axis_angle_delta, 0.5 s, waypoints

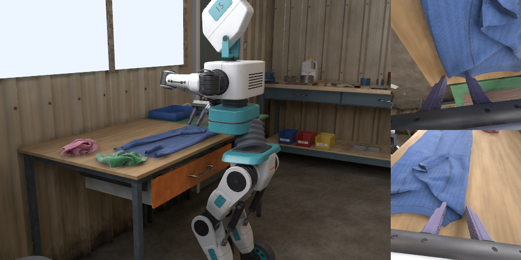R 454 -284 826, 0 72 -69, 100 1 0, 49. L 247 -282 827, 0 -55 -84, 100 1 0, 49. Base. Camera -779 1701 1303, 51 -83 -22, -85 -52 0

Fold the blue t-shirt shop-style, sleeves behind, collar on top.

right position: 0.1 0.0 -0.4
left position: 0.0 0.0 -0.9; rotation: -0.40 -0.82 -0.40 0.1
